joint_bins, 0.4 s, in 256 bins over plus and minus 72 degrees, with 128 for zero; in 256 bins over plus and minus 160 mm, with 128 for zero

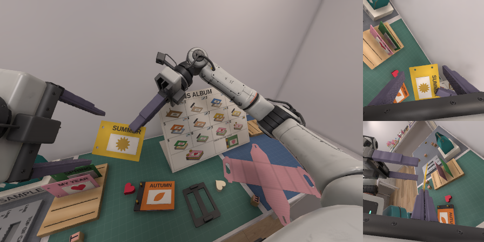R joints 74 39 -50 90 -55 84 10, 442 -43 1054, -22 82 -52, 60 -30 -74, 1. L joints 122 42 -88 129 -96 74 148, 440 59 1063, 60 -30 -74, 60 -45 66, 106. Torso joints 278. Base. Head -26 36. Camera 149 -38 1264, 73 -35 -58, -43 -90 0

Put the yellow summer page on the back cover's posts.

128 128 128 127 128 128 128 0 126 127 127 127 125 127 129 211 128 128 128 128 128 128
